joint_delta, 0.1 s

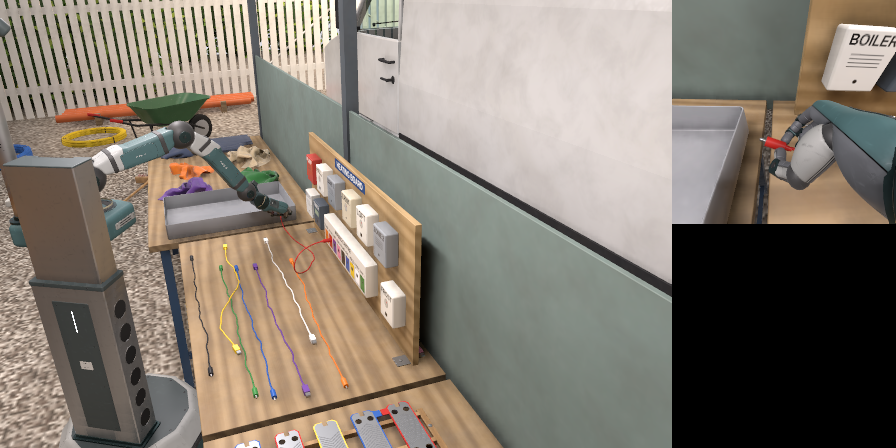R joints 42 69 77 -13 53, 625 -457 56, 57 14 -81, 14 -99 -6, 3, tips 18 33 107, 18 57 108, 7 44 63. Torso joints 707. Base. Camera -1431 -1187 964, 89 21 -40, 21 -98 -4

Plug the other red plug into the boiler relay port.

R518490487550577497t500504497i501495497m500500500
